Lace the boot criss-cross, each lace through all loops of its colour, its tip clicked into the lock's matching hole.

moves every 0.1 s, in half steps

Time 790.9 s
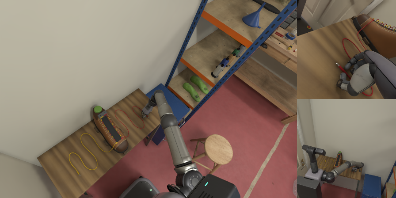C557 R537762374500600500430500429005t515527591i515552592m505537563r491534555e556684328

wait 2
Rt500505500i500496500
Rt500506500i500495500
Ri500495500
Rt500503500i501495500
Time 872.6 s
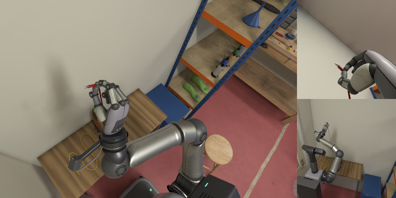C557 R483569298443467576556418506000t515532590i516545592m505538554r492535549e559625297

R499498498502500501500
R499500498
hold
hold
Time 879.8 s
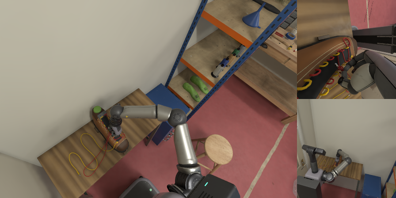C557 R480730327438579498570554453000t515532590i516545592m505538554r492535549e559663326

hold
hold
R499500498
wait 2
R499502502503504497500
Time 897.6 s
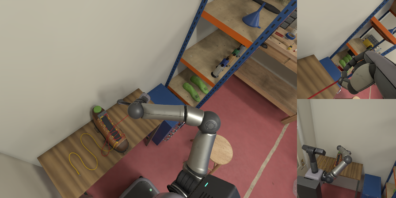C557 R519681356497596529545476586000t515532590i516545592m506538554r492535548e584634310

R498328470562394494500e644582520
R500322469568406502500e622606531
R504316470571420513500e595612532
R507312467572438525500e567600528
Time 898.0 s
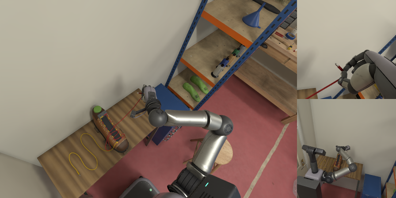C557 R517654352475582551497446584000t515532590i516545592m506538554r492535548e603647313

R509312467571456538500e541580524
R511314466569472552500e521550514
R510318463566484561500
R506320462562490569500
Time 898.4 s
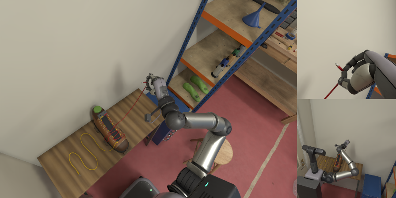C557 R518625348448551569498419558000t515532590i516545592m506538554r492535548e608656316

R502324461561494572500
R500328463557494571500
R497340464554494568500
R495368472545494558500
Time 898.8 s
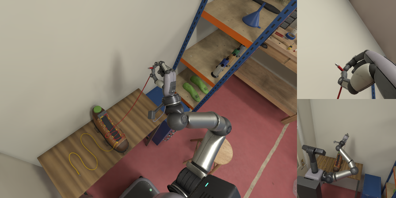C557 R519597343436506576529409531000t515532590i516545592m506538554r492535548e605652315

R496402478534496542500
R493440488522496527500
hold
hold
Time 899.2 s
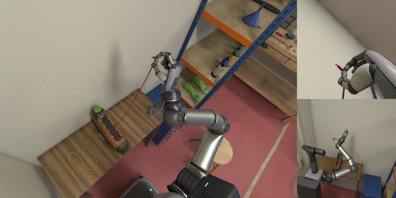C557 R518584340435483574545412518000t515532590i516545592m506538554r492535548e601649316

hold
hold
hold
hold
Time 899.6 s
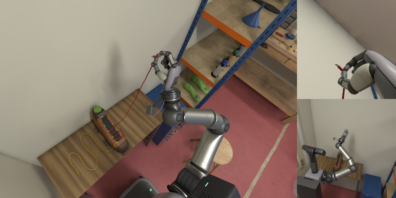C557 R518584340435481574545413518000t515532590i516545592m506538554r492535548e601649316

hold
hold
hold
hold
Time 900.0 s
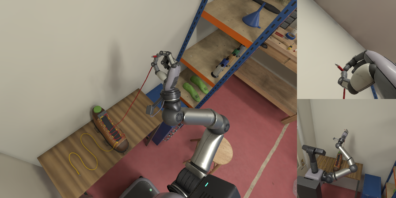C557 R518584340435482574545413518000t515532590i516545592m506538554r492535548e601649316

hold
R498498499
hold
hold
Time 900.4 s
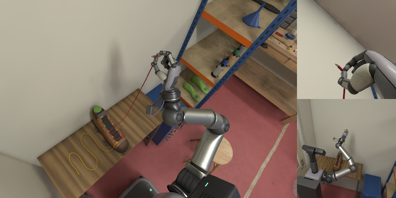C557 R518584340435482574545413518000t515532590i516545592m506538554r492535548e601649316

hold
hold
hold
hold
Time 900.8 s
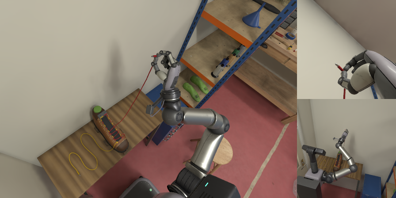C557 R518584340435482574545413518000t515532590i516545592m506538554r492535548e601649316

hold
hold
hold
hold
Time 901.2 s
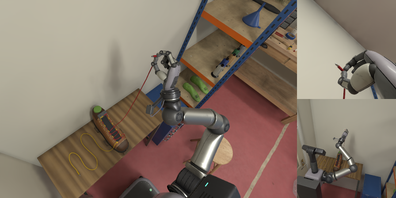C557 R518584340435482574545413518000t515532590i516545592m506538554r492535548e601649316

hold
hold
hold
R499518502496498493500
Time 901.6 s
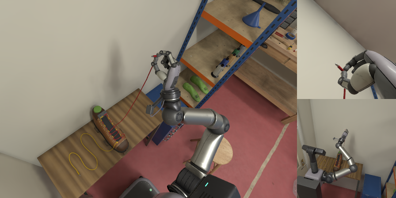C557 R518584340435482574545413518000t515532590i516545592m506538554r492535548e601649316

R504540507492496483500
R511576520484492467500
R519608530478490453500
R523638539472486441500
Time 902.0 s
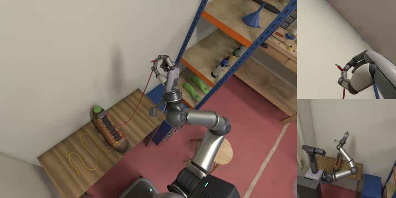C557 R519593343432495573533409525000t515532590i516545592m506538554r492535548e607654316

R524656544468482433500
R523664546467480429500
R521666545466480427500
R521668545466480427500
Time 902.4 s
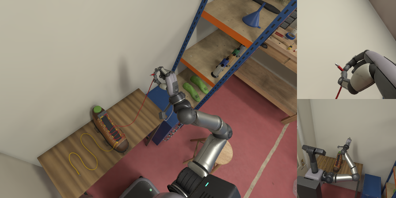C557 R523618350430532565497409542000t515532590i516545592m506538554r492535548e617668314

R519670544466480427500
R515670543465482429500
R511672542467484431500
R501674535471488436500
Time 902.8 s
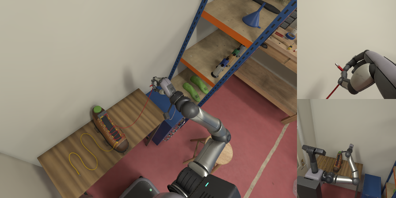C557 R527645357444566550462426555000t515532590i516545592m506538554r492535548e621678313

R492678529476492442500
R479680517482500452500
R467682508488506460500
R453680496496512470500
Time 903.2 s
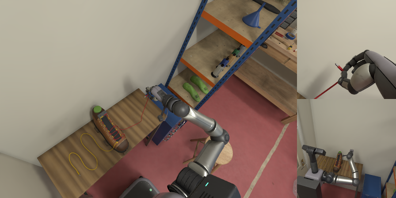C557 R525673361464584540443446561000t515532590i516545592m506538554r492535548e621681313

R443676487502516478500
R434666476507520483500
R424652465509522488500e427452549
R414624450515522492500
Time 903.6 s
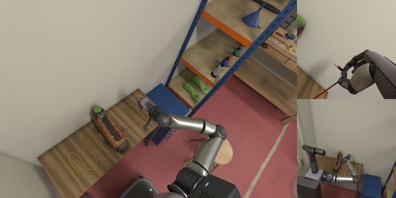C557 R517700359478587545443451566000t515532590i516545592m506538554r492535548e615677317

R403596437518522494500
R398560425523522500500
R396534418525522500500
R398518417524520502500e305464526
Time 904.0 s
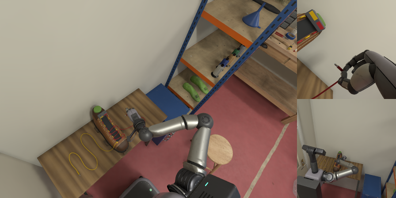C557 R503712349486582556450446567000t515532590i516545592m506538554r492535548e592667326

R400512417522520502500e305478508
R415524432518516501500e333500497
R430538446514512502500e367518493
R449552466
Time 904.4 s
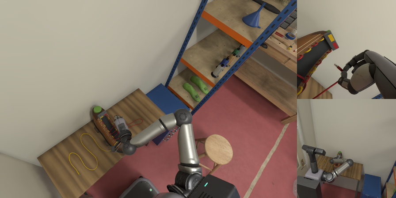C557 R489715339491576565456438566000t515532590i516545592m506538554r492535548e565665327

R464560480
R473560491
R479556494
R486540496
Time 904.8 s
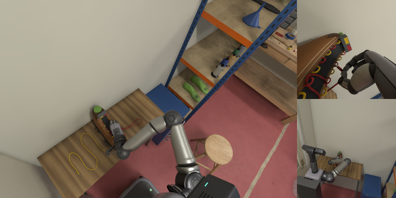C557 R484724337492574566458437565000t515532590i516545592m506538554r492535548e555670326

hold
hold
hold
hold
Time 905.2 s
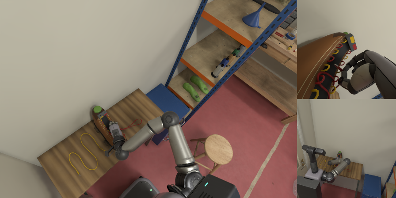C557 R483727337492574566458437565000t515532590i516545592m506538554r492535548e554672326

R499498498
hold
hold
hold
R501496498
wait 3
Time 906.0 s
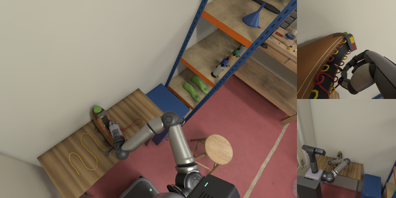C557 R483727337492574566458437565000t515532590i516545592m506538554r492535548e554671326

R495502497496496507500
R490506497492492514500
R485508496489486520500
R484508498486480521500
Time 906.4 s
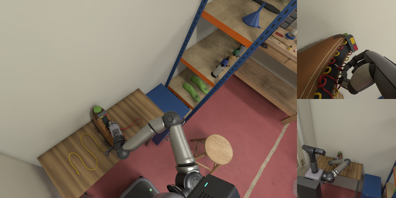C557 R482728337484576563459437566000t515532590i516545592m506538554r492535548e555672327

R482508497486474521500
R482508497487472519500
R481506493490470516500
R480506490491470512500
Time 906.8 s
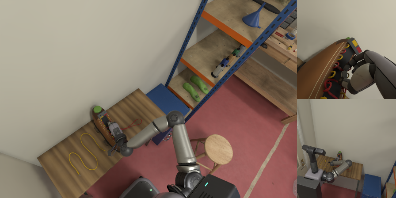C557 R478729336468578554456437564000t515532590i516545592m506538554r492535548e561673328

R480504490494470509500
R482504491494472507500e529506506
R488502493
hold
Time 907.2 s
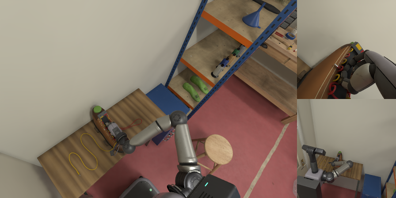C557 R475730335459578547450438560000t515532590i516545592m506538554r492535548e565673329

hold
hold
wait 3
Rt500502499i500498499
R501496496t499500500i500499500
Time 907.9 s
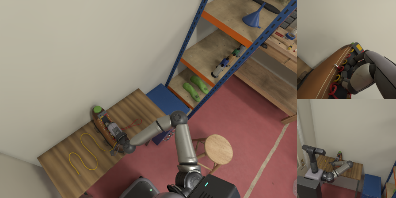C557 R475730335458578546449438559000t515532591i516545592m506538554r492535548e565674329

Rt500498500i500502500
Rt500497500i499503500
Rt500495500i499507500m500500501r500500501
Rt500497500m500499504r500499504
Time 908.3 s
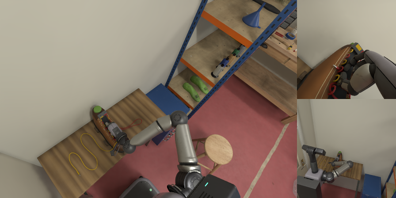C557 R475730335458578546449438559003t514528591i515550592m506538555r492535549e565673329

Rm500500505r500499505
R501496496m499500505r500499505
R503492495i500500499m499500504
R506486491r500499502
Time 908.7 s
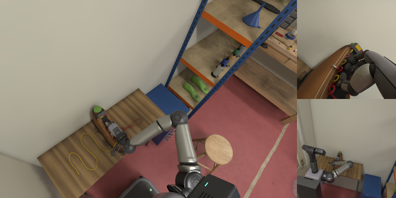C557 R476729334458578546449438559005t514527591i515552592m505537561r492534554e566673329

R507484488
R507482488m500500501r500500501
R507486489
Rm500500501
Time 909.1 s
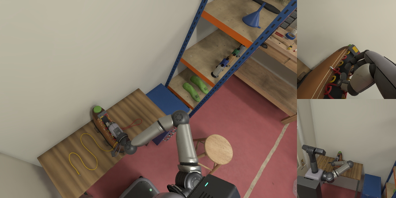C557 R477727333458578546449437559005t514527591i515552591m505537562r492534555e567672329

hold
hold
hold
R494500492508504494500
R487502488516508486500
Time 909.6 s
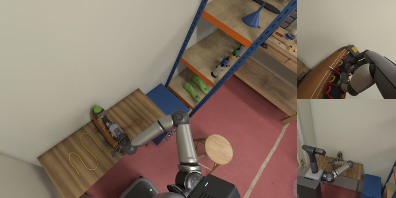C557 R477727333459578548449437559005t514527591i515552591m505537562r492534555e567672329

R474504481528516472500
R467506477534522466500
R470512482532522467500
R475516491525516476500
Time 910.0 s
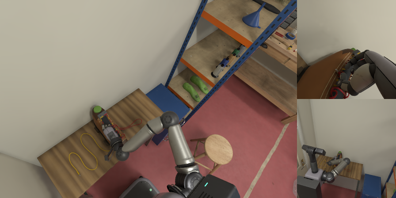C557 R473728331477574563445437554005t514527591i515552591m505537562r492534555e553671326

R485518502
R491518510
hold
R498506506
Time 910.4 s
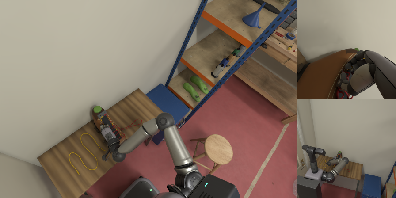C557 R472731332482572567443437553005t514527591i515552591m505537562r492534555e547672324

hold
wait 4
R501500498
hold
hold
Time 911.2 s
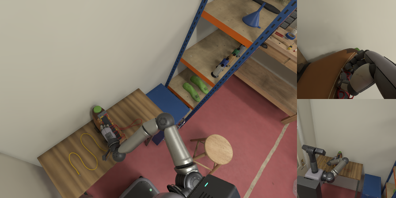C557 R472731332481572567443437553004t514527590i515552591m505537562r492534555e547672324

Rt500504500i500495500
hold
Rt500504500i501495500
Rt500503500i501495500
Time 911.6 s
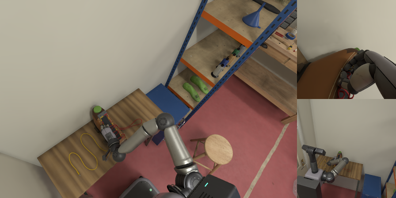C557 R472731332481572567443437553000t515530591i515548592m505537562r492534555e547672324

Rt500503500i501495500
Rt499503500
Rt500500499i500499499
Rt500503497i500497497m500500498r500500498
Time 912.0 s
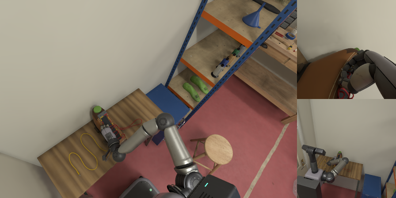C557 R472731332481572567443437553000t515532591i516545592m505537562r492534555e547672324

Rm500500497
Rt500504498i500496498r500500497
Rt500503499i500497499m500500497
Rt500502499r500500498
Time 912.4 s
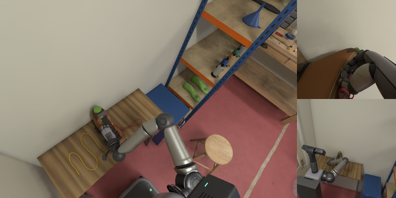C557 R472731332482572567443437553000t515532590i516545592m505537559r492534552e547672324

Rm500500498r500501498
hold
hold
hold
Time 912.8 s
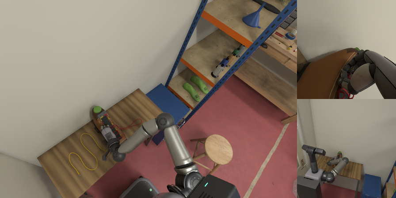C557 R472731332481572567443437553000t515531590i516545592m505537557r492535551e547672324

R495500495495496505500e507510504
R488502491490490508500
R481504487486484513500
R476504483483480516500
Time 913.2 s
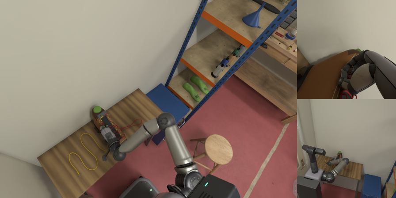C557 R470732331475574562443437553000t515531590i516545592m505537557r492535551e549673325

R470506480486484513500
R468506479
R470506480
R474504481498498501500
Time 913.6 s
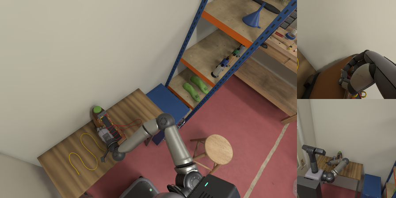C557 R465733328469576557443437553000t515531590i516545592m505537557r492535551e548674325

R481502485499498502500
hold
R495500495
hold
hold
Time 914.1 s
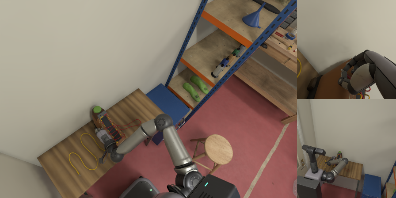C557 R463733327468576556443437553000t515531590i516545592m505537557r492535551e546675324

R499506479495500495500
R497512456489500487500
R495524418478500475500
R493536386468500466500e454508477
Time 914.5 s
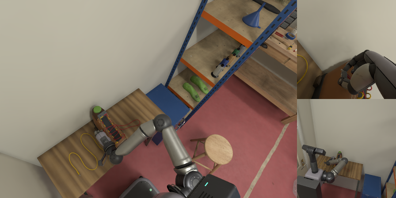C557 R463735322472580553440442556000t515531590i516545592m505537557r492535551e544675323

R492546361461498461500e440516467
R491550348456498455500e434524462
R491552342454498455500e426530451
R494554345454498455500e431534450
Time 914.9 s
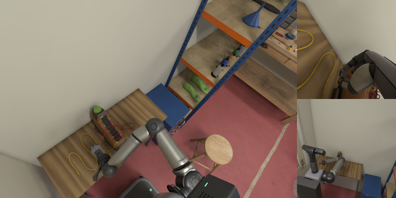C557 R463743300490594534430469565000t515531590i516545592m505537557r492535551e534678317

R507558373454498463500i501497498e455542467
R523558413458498472500t501503499
R541554470464498488500i501496498m500500499r500500499
R554548515470498502500i500497498
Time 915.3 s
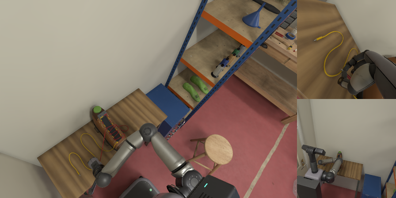C557 R465752284507599512427496568000t515531590i516544591m505537557r492535550e530684314

R559544543477500510500t500502499i500498499
R556540552482500514500
R543538541t500503499m500500501r500500501
R525534523494500507500
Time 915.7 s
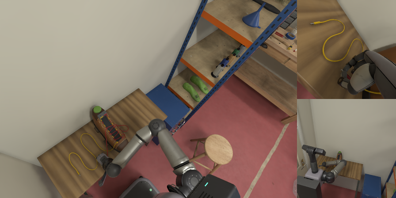C557 R473759290501600501427500568000t515531590i516544592m505537556r492535550e542686322

R512526509
hold
hold
hold
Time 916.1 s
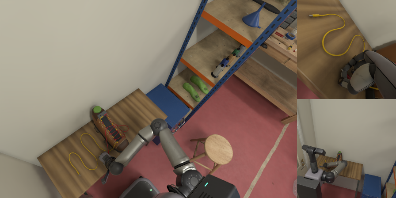C557 R475762292500600500427500568000t515531591i516545592m505537557r492535551e544688323

hold
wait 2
Rt500501499i500499499
Rt500499500i500499500
Rt500498500i500502500
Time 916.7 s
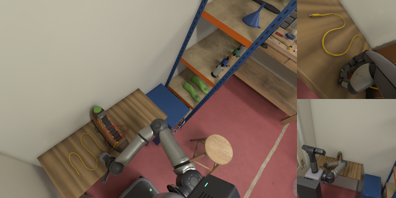C557 R475762292500600500427500568000t515531590i516545592m505537557r492535551e544688323

Rt500497500i500503500
Rt500495500i499507500
Rt500498500m500500502r500499502
Rt500499500m500499503r500499504
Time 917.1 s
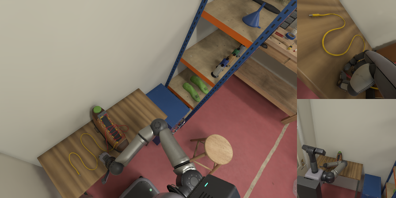C557 R475762292500600500427499568004t515527590i515550592m505537558r492535551e544688323

Rm500500504
Rm500500503r500500503
hold
Rm500500501
Rm500500501
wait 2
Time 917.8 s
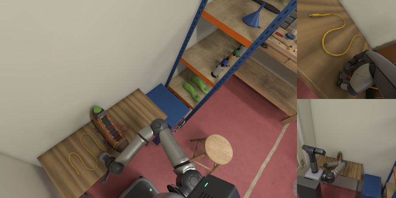C557 R475762292500600500427499568005t515527590i515552592m505536562r492534555e544688323

R502494501
R507484506e516498509
R514478516e527492514
R524480525
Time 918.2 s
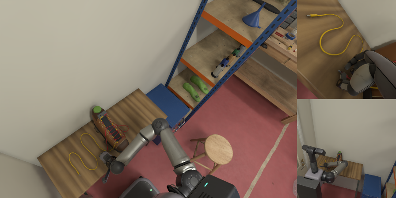C557 R476760293500600500427500568005t515527590i515552592m505536562r492534555e545688324

R524486525
R518492517
hold
hold
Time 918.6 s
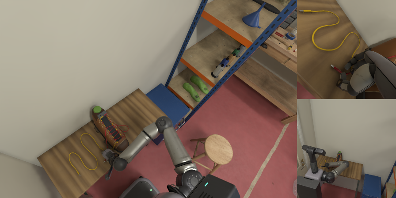C557 R479759296500600500427499568005t515527590i515552592m505536562r492534555e549686326

hold
hold
R499502498500490500500
R497504497500480500500
R494510498500468500500
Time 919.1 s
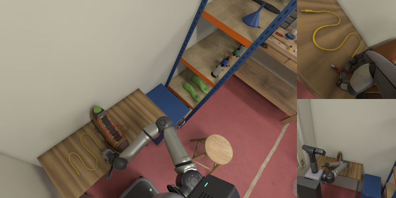C557 R479759296500600500424500565005t515527590i515552592m505536562r492534555e550686326

R492512498500462500500
R492516498500468500500
R496516499
R499514498
